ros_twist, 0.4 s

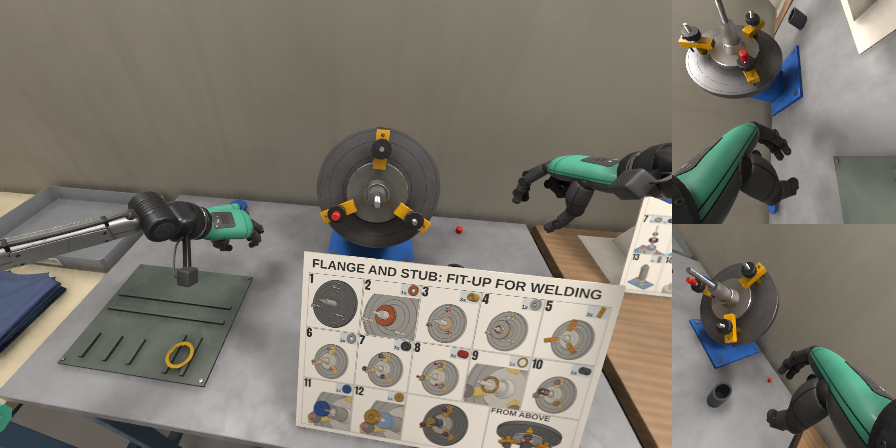R 538 -267 247, 18 10 -98, 86 48 21, 53, tips 14 13 125, 24 80 126, 6 81 126, -10 40 66, -21 39 60. L 510 301 102, 39 26 -88, -56 83 -1, 33, tips 15 -23 125, 24 -71 125, 7 -71 125, -10 -40 66, -22 -40 60. Base. Head 9 40. Camera 95 14 565, 74 12 -66, 16 -99 0

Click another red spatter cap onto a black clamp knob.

right_twist: {linear: {x: 0.000, y: 0.000, z: 0.000}, angular: {x: 0.00, y: 0.00, z: 0.00}}
right_gripper: {position: 0.053}
right_thumb: {thumb_x: 0.000, thumb_y: 0.000, thumb_z: 0.000}
right_index: {index_x: 0.000, index_y: 0.000, index_z: 0.000}
right_middle: {middle_x: 0.000, middle_y: 0.000, middle_z: 0.000}
right_ring: {ring_x: 0.000, ring_y: 0.000, ring_z: 0.000}
right_little: {little_x: 0.000, little_y: 0.000, little_z: 0.000}
left_twist: {linear: {x: 0.082, y: 0.142, z: -0.038}, angular: {x: -0.35, y: 0.28, z: 0.55}}
left_gripper: {position: 0.033}
left_thumb: {thumb_x: 0.000, thumb_y: 0.000, thumb_z: 0.000}
left_index: {index_x: 0.000, index_y: 0.000, index_z: 0.000}
left_middle: {middle_x: 0.000, middle_y: 0.000, middle_z: 0.000}
left_ring: {ring_x: 0.000, ring_y: 0.000, ring_z: 0.000}
left_little: {little_x: 0.000, little_y: 0.000, little_z: 0.000}
cmd_vel: {linear: {x: 0.000, y: 0.000}, angular: {z: 0.000}}
head: {pan: 0.00, tilt: 0.00}
